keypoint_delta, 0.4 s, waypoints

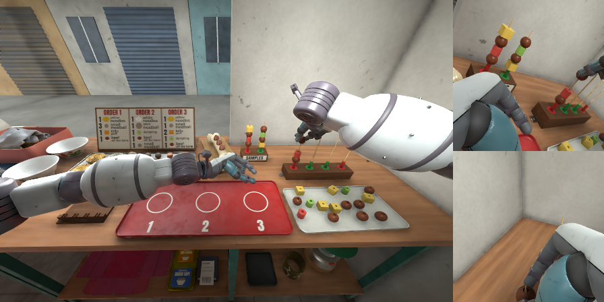R 315 298 538, -10 87 49, 98 1 19, 10, tips 22 37 153, 23 78 155, 8 56 78. L 96 400 429, 87 44 -22, -23 -3 -97, 16, tips 21 -32 153, 23 -83 155, 8 -54 92. Base. Head 10 34. Camera 506, 0 56 83, 100 0 0

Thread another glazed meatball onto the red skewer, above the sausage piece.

R500533500511501502491501498t501509498i501491498m500500500 L500500500499500496501501505t500500500i500501500m500500500 B500500500
